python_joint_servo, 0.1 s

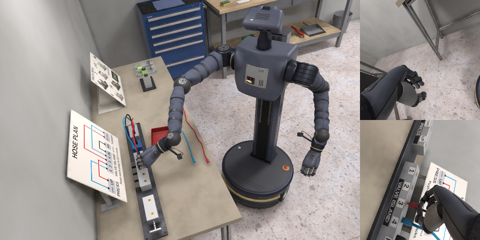R joints 86 14 -112 47 28 -59 29, 798 -279 937, 25 -84 -49, 96 27 1, 0, tips 17 38 107, 19 52 109, 7 45 62, -10 43 55, -22 42 51. L joints -51 6 27 120 44 -41 -31, 199 364 659, 0 0 -100, -100 0 0, 15, tips 15 -32 124, 21 -62 125, 4 -62 126, -12 -63 122, -28 -65 109. Torso joints 672. Base. Camera 1255 518 1936, -53 -53 -66, -61 78 -13
right.servo_j([1.496, 0.250, -1.951, 0.819, 0.496, -1.038, 0.511])
right.gripper.move(0.000)
right.move_thumb(0.017, 0.038, 0.107)
right.move_index(0.019, 0.052, 0.109)
right.move_middle(0.007, 0.045, 0.062)
right.move_ring(-0.010, 0.043, 0.055)
right.move_little(-0.022, 0.042, 0.051)
left.servo_j([-0.898, 0.099, 0.470, 2.096, 0.770, -0.713, -0.547])
left.gripper.move(0.015)
left.move_thumb(0.015, -0.032, 0.124)
left.move_index(0.021, -0.062, 0.125)
left.move_middle(0.004, -0.062, 0.126)
left.move_ring(-0.012, -0.063, 0.122)
left.move_little(-0.028, -0.065, 0.109)
torso.move(0.672)
base.move(0.000, 0.000, 0.000)

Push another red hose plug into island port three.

right.servo_j([1.458, 0.235, -1.954, 0.774, 0.498, -1.006, 0.513])
right.move_thumb(0.021, 0.063, 0.089)
right.move_index(0.025, 0.029, 0.089)
right.move_ring(-0.010, 0.043, 0.054)
right.move_little(-0.021, 0.042, 0.051)
left.servo_j([-0.890, 0.095, 0.470, 2.101, 0.754, -0.727, -0.537])
left.move_thumb(0.015, -0.031, 0.125)
left.move_ring(-0.013, -0.063, 0.122)
torso.move(0.671)
